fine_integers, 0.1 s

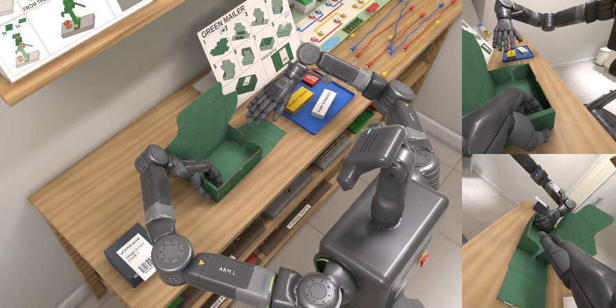R 527 -234 905, 2 21 -98, 8 98 21, 30, tips 56 104 74, 27 143 97, 4 154 102, -17 145 97, -40 121 88. L 498 87 859, -55 -4 -84, -1 100 -4, 28, tips 15 -25 124, 21 -68 125, 4 -68 125, -12 -69 121, -27 -71 109. Base. Camera -10 593 2018, 39 -45 -81, -74 -67 2
52694,-23449,90463,1308,31130,3242,2985,5570,10353,7447,2695,14311,9667,428,15364,10198,-1738,14475,9721,-3956,12085,8793,49835,8680,85885,-30,-25612,498,2767,1536,-2535,12436,2114,-6793,12504,377,-6811,12514,-1242,-6892,12145,-2746,-7051,10871,0,0,0

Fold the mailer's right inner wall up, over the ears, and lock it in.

52660,-23422,90478,1306,31119,3236,2949,5571,10350,7448,2730,14306,9702,418,15380,10166,-1715,14529,9712,-4022,12244,8543,50789,8373,86147,347,-27170,379,3270,1536,-2235,12436,2114,-7093,12504,377,-7111,12514,-1242,-7192,12146,-2746,-7351,10871,4,3,2
